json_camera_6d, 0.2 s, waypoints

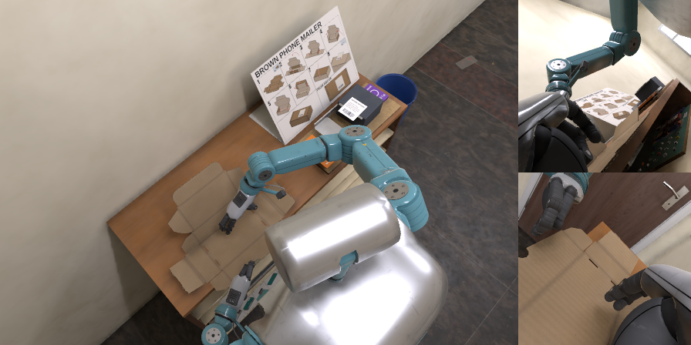R -57 147 1260, 2 46 89, -75 60 -29, 96, tips 15 -12 123, 21 106 124, 4 106 125. L -24 308 1221, 31 -28 91, -20 91 35, 30, tips 16 -16 107, 16 -78 108, 6 -44 74. Base. Camera 1223, -6 -47 -88
{"right": {"position": [-0.057, 0.147, 1.260], "rotation": [0.663, 0.657, -0.357, -0.748, 0.598, -0.287], "gripper": 0.096, "thumb": [0.015, -0.012, 0.123], "index": [0.021, 0.106, 0.124], "middle": [0.004, 0.106, 0.125]}, "left": {"position": [-0.024, 0.308, 1.221], "rotation": [0.929, 0.294, -0.226, -0.203, 0.913, 0.355], "gripper": 0.030, "thumb": [0.016, -0.016, 0.107], "index": [0.016, -0.078, 0.108], "middle": [0.006, -0.044, 0.074]}, "base": [0.000, 0.000, 0.000]}

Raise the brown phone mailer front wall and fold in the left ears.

{"right": {"position": [-0.055, 0.166, 1.295], "rotation": [0.663, 0.661, -0.350, -0.748, 0.596, -0.292], "gripper": 0.096, "thumb": [0.015, -0.012, 0.123], "index": [0.021, 0.106, 0.124], "middle": [0.004, 0.107, 0.125]}, "left": {"position": [-0.036, 0.282, 1.236], "rotation": [0.928, 0.295, -0.226, -0.204, 0.913, 0.353], "gripper": 0.030, "thumb": [0.016, -0.016, 0.107], "index": [0.016, -0.078, 0.108], "middle": [0.006, -0.044, 0.074]}, "base": [0.000, 0.000, 0.000]}
